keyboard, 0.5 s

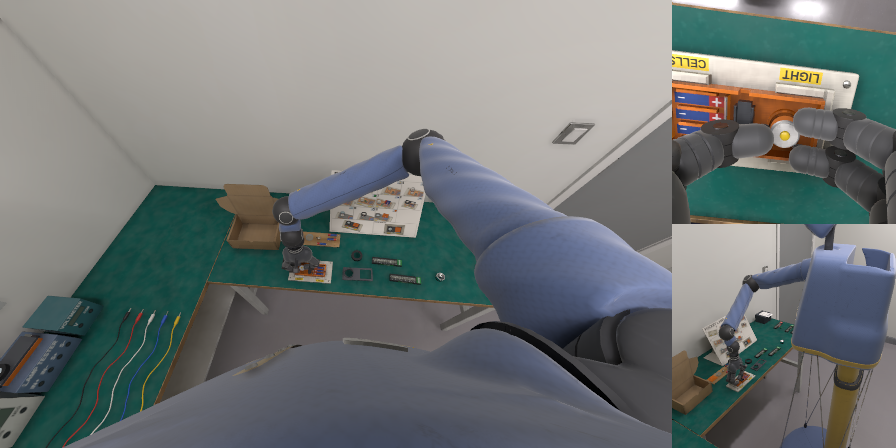R -148 904 396, 1 100 -1, -100 1 3, 12, tips 0 -19 159, 15 16 160, -15 15 160. Base. Head -5 55. Camera 935, 0 82 57, 100 0 0

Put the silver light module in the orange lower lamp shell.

> f5 z2 thumb 0 -7 3 index 0 6 2 middle 0 5 2
